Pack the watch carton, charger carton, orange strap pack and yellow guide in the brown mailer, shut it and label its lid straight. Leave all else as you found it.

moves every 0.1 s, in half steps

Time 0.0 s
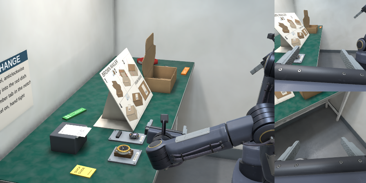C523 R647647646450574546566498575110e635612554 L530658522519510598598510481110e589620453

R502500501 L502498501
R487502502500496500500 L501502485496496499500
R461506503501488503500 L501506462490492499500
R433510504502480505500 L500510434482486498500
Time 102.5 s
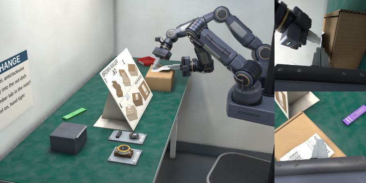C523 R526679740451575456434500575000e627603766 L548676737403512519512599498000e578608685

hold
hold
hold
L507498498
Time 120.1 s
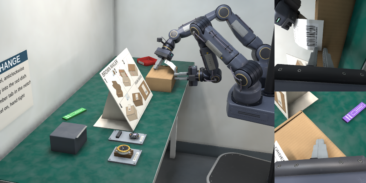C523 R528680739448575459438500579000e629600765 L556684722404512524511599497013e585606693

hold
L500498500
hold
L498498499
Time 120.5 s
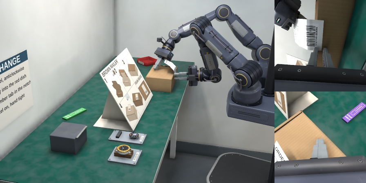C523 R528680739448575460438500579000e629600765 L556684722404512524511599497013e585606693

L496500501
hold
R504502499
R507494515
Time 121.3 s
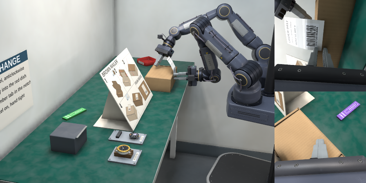C523 R530676748448575459438500579000e632599769 L555685722404512524511599497013e585606693

R530482530485484507500
R537492515479480512500
R541496504476476515500
R543494498475474517500
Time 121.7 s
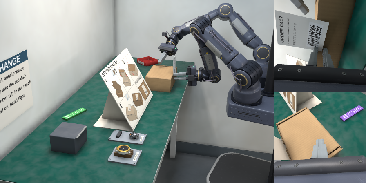C523 R537674752450565443428505569000e637602783 L555684722404512524511599497013e585606693

R543492498475474517500 L501498498
R543488498475476517500
R546488502475476517500
R546486502475478517500
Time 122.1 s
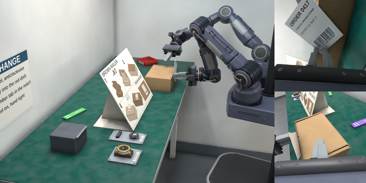C523 R546672752455547424416507554000e642608795 L555684722404512524511599497013e585606693

R542488500474478518500
R541488498472476518500
R539490497472476518500
R538490495475478517500
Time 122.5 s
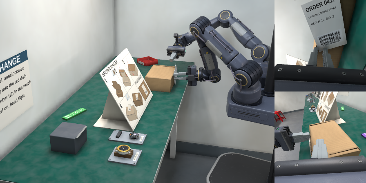C523 R555670752465525410408505538000e644617804 L555684722404512524512599497013e585606692

R534490493476478515500
R529492496478482513500
R520494497483486511500
R512494496
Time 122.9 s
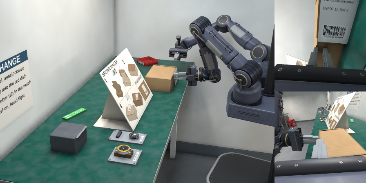C523 R560668752475508404403500525000e644625808 L555684722404512524512599497013e585606693

R506496496
hold
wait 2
R501500498
hold
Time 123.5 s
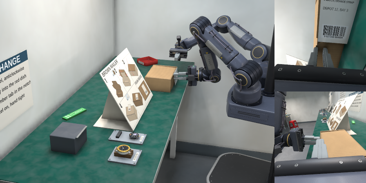C523 R561668752476507403403500524000e644626808 L555684722404512524511599497013e585606693

R501502498 L501500498
hold
hold
hold
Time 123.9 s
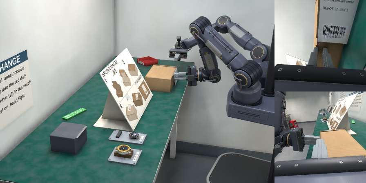C523 R561668752476507403403500524000e644626808 L555685722404512524511599497013e584606693

R511506517501500496532 L512510496499498491487
R521514537505500493500 L521524495497498484500
R527528554508500488500 L516536497495496479500
R528542557510500484500 L506542500495494477500
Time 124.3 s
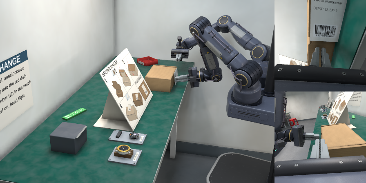C523 R565673760476513404403505524009e646626809 L558690722405524521523597495000e584606692

R523560542513500481500 L497538503496496482500
R518574521515500482500 L494530504498498489500
R511566504514498484500 L495514502
R507552498513498488500 L500504500
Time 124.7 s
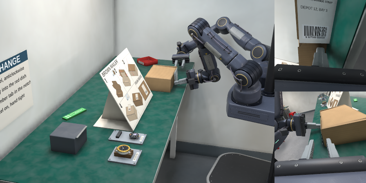C523 R568687765479525405404515525032e645628809 L557696723407531519530595494000e582608692

R503528497
R501508496
hold
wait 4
R503496499
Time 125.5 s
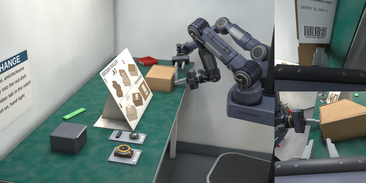C523 R568689765480527406404515525032e644629809 L557696723407531519530595494000e582608692

hold
hold
hold
R497500490499500502500 L500500506
R494500481 L500500513
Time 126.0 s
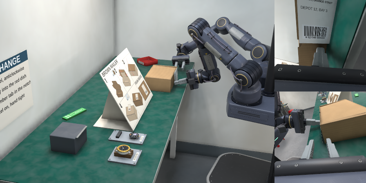C523 R568689764480527406404515525032e644628809 L557696723407531519530595494000e582608692

R494500476499500504500 L502500518
R493498478498500506500 L505500517
R495498479 L507500517
R495498479497502503500 L507498517
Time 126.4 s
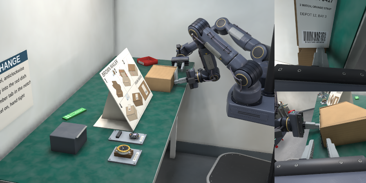C523 R566689760479525405404513525032e642629808 L557696727407530519530595494000e583609694

R497500486 L507498517
L507500517
L507500517
L507498515
